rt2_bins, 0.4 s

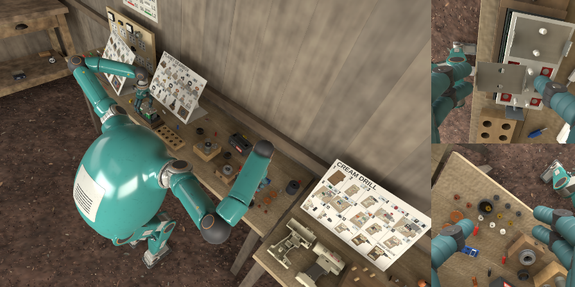R 258 -466 230, 0 0 -100, -64 77 1, 63, tips 0 -40 145, 12 39 147, -12 39 147. L 322 338 97, -2 -1 -100, 99 12 -2, 66, tips 0 42 145, 12 -41 147, -12 -41 147. Base. Camera -310 -678 1075, 55 40 -73, 68 -73 11

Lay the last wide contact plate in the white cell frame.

0 128 128 128 128 128 128 128 128 128 128 128 128 128 128 128 128 128 128 128 128 128 128 151 128 122 128 128 134 128 128 135 128 128 128 128
